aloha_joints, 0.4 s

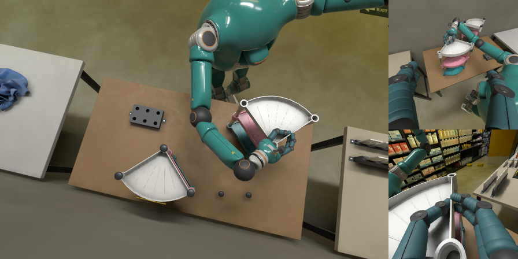R joints 83 45 -14 62 -56 96 -140, 562 -112 396, -19 95 -26, 98 16 -13, 0, tips 0 -9 144, 12 3 144, -12 6 147. L joints 115 78 -10 100 -57 102 -71, 325 186 638, 41 -70 -58, -86 -51 0, 126, tips 0 75 145, 12 -74 147, -12 -74 147. Torso joints 443. Base. Camera 568 -493 1208, -20 8 -98, 40 92 -1
[2.008, 1.366, -0.168, 1.739, -0.998, 1.775, -1.232, 1.00, 0.000, 0.075, 0.145, 0.012, -0.074, 0.147, -0.012, -0.074, 0.147, 1.451, 0.778, -0.238, 1.081, -0.969, 1.674, -2.442, 0.00, 0.000, -0.009, 0.144, 0.012, 0.003, 0.144, -0.012, 0.006, 0.147, 0.443, 0.000, 0.000, 0.000]

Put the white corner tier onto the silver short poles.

[2.007, 1.366, -0.167, 1.740, -0.997, 1.775, -1.232, 1.00, 0.000, 0.075, 0.145, 0.012, -0.074, 0.147, -0.012, -0.074, 0.147, 1.410, 0.775, -0.238, 1.106, -0.975, 1.661, -2.460, 0.00, 0.000, 0.027, 0.118, 0.012, -0.022, 0.129, -0.012, -0.029, 0.122, 0.443, 0.000, 0.000, 0.000]
